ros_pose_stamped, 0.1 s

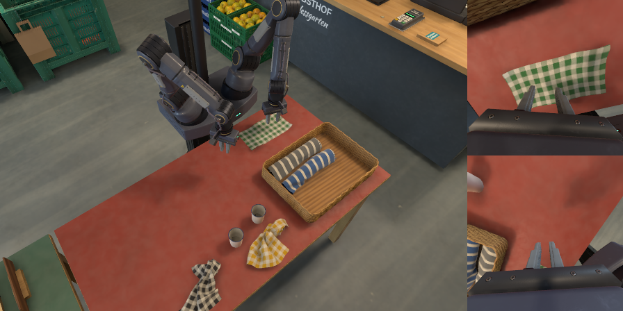R 374 -166 172, 0 -1 -100, -87 -49 1, 16. L 312 174 73, 0 0 -100, -37 -93 0, 40. Base. Camera 1037 -621 1216, -47 36 -80, 61 79 -1
right_pose: {position: {x: 0.3740, y: -0.1663, z: 0.1724}, orientation: {x: 0.863, y: -0.505, z: 0.000, w: 0.003}}
right_gripper: {position: 0.0159}
left_pose: {position: {x: 0.3123, y: 0.1739, z: 0.0727}, orientation: {x: -0.983, y: 0.186, z: 0.001, w: 0.002}}
left_gripper: {position: 0.0399}
base: {forward: 0.0000, left: 0.0000, turn_left: 0.000}

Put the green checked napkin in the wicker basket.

right_pose: {position: {x: 0.3740, y: -0.1662, z: 0.1724}, orientation: {x: 0.863, y: -0.505, z: 0.000, w: 0.003}}
left_pose: {position: {x: 0.3064, y: 0.1628, z: 0.0652}, orientation: {x: -0.993, y: 0.117, z: -0.002, w: 0.000}}
base: {forward: 0.0001, left: 0.0001, turn_left: 0.000}
